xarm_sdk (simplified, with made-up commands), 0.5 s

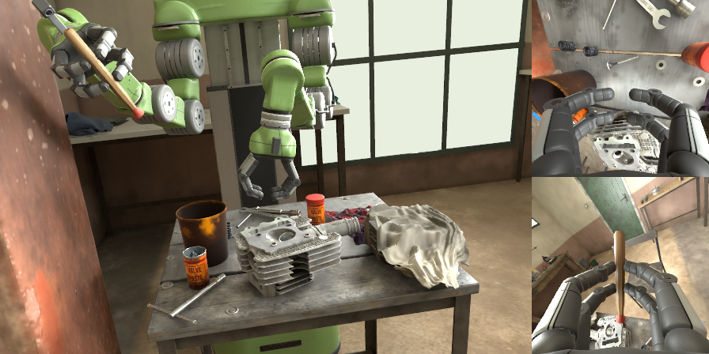R 734 -256 395, 87 42 -26, 25 -83 -50, 7, tips 18 -12 146, 18 11 146, -18 11 145, -18 -12 145. L 539 -30 108, 2 -22 -98, -1 98 -22, 18, tips 18 18 131, 18 -15 131, -18 -16 131, -18 16 131. Base. Camera 1329 -97 398, -95 9 -29, 12 99 -9
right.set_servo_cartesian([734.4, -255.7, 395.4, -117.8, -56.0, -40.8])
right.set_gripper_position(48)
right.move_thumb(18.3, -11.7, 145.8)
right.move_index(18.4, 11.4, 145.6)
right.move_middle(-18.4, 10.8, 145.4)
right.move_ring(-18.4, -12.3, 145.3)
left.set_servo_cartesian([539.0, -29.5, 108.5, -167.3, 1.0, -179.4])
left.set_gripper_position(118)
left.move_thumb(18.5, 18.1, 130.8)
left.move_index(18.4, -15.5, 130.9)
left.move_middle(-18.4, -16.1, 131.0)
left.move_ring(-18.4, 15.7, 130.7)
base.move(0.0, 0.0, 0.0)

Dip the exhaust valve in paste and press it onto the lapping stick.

right.set_servo_cartesian([734.2, -255.6, 395.6, -117.8, -56.0, -40.8])
right.set_gripper_position(0)
right.move_thumb(18.1, 12.5, 132.6)
right.move_index(18.4, -24.5, 122.6)
right.move_middle(-18.4, -23.0, 123.9)
right.move_ring(-17.4, 24.8, 121.4)
left.set_servo_cartesian([519.2, -33.5, 90.8, -172.7, 4.6, -208.5])
left.set_gripper_position(107)
left.move_thumb(18.5, 16.5, 130.8)
left.move_index(18.4, -15.8, 130.2)
left.move_middle(-18.4, -15.1, 131.0)
left.move_ring(-18.4, 15.5, 130.6)
